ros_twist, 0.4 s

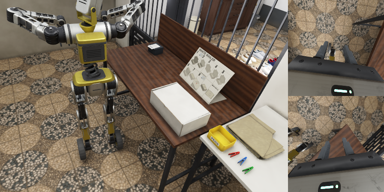R 429 -165 1033, 34 10 -93, 89 -35 29, 40. L 344 152 1022, 17 0 -98, 1 -100 0, 50. Base. Camera -1295 181 1824, 69 -33 -64, -37 -93 8

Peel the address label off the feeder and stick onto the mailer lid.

right_twist: {linear: {x: 0.000, y: 0.000, z: 0.000}, angular: {x: 0.00, y: 0.00, z: 0.00}}
right_gripper: {position: 0.040}
left_twist: {linear: {x: 0.000, y: 0.000, z: 0.000}, angular: {x: 0.00, y: 0.00, z: 0.00}}
left_gripper: {position: 0.050}
cmd_vel: {linear: {x: 0.062, y: 0.000}, angular: {z: 0.000}}
